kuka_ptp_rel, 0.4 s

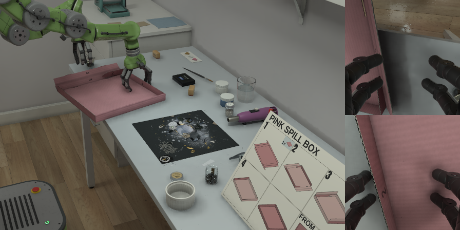R joints -21 44 11 23 153 84 -7, 638 8 772, 12 1 -99, -99 -7 -12, 79, tips 19 -48 147, 18 47 147, -18 48 146, -18 -47 147. L joints 19 -4 31 80 142 144 24, 461 247 824, 2 -32 -95, -6 95 -32, 60, tips 18 42 147, 18 -34 147, -18 -36 146, -18 36 147. Torso joints 723. Base. Camera -48 -1785 1651, 38 79 -48, 90 -43 1

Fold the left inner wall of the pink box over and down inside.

R: PTP_REL {A1 -0.01, A2 -0.12, A3 0.12, A4 0.07, A5 -0.03, A6 0.07, A7 -0.02}
R: GRIP(82.5)
R: SET_index({index_x 0.0, index_y 1.0, index_z -0.2})
L: PTP_REL {A1 1.30, A2 4.61, A3 -5.31, A4 -3.60, A5 7.13, A6 -6.30, A7 3.16}
L: GRIP(31.2)
L: SET_thumb({thumb_x 0.0, thumb_y -15.1, thumb_z 0.1})
L: SET_index({index_x 0.0, index_y 7.0, index_z 0.0})
L: SET_middle({middle_x 0.0, middle_y 9.4, middle_z 0.1})
L: SET_ring({ring_x 0.0, ring_y -7.5, ring_z 0.0})
